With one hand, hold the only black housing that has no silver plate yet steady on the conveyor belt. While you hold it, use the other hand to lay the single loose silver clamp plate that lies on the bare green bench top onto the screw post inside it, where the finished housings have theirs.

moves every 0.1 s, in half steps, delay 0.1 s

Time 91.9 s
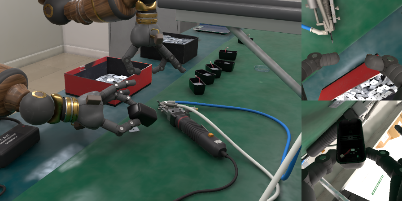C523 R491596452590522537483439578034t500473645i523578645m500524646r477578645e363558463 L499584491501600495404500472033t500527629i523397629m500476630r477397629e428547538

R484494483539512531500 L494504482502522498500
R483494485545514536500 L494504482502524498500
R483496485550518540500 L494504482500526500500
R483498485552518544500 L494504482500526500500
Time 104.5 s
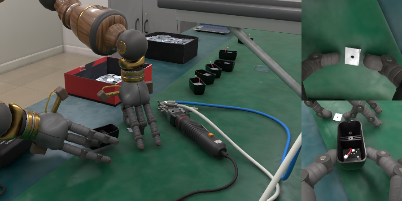C523 R468602431572544554560500420034t500473644i523578645m500525647r477578645e355562445 L492613460502600499458502591030t500525629i523398630m500477631r477397629e431533518

Lm500505500
Lm500505500
Lt500498500m500505500
Lt500498500m500505500
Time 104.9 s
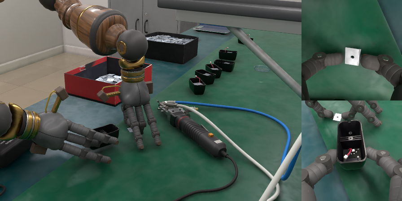C523 R468602431572544554560500420034t500473644i523578645m500525647r477578645e355562445 L492613460502600499458502591020t500520629i523398630m500483631r477397629e431533518

Lt500497500m500505500
Lt500496500m500505500
Lt500501500m500501499
Lt500499499i500501501m500504498r500503503
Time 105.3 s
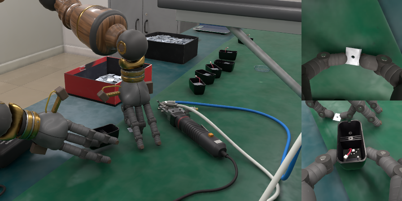C523 R468602431572544554560500420034t500473644i523578645m500525647r477578645e355562445 L492613460502600499458502591015t500519629i523398630m500486631r477397629e431533518

Lt500498498i500505504m500505496r500506505
Lt500497499i500507506m500506497r500506505
Li500507506r500506505
Li500506505r500506505
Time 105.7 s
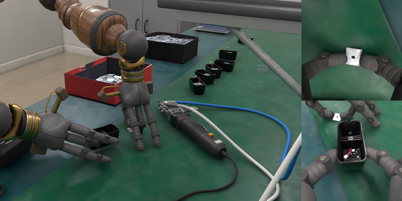C523 R468602431572544554560500420034t500473644i523578645m500525647r477578645e355562445 L492613460503600499458502591015t500519628i523402633m500487630r477402633e431533518

hold
Li500506504r500506505
hold
hold
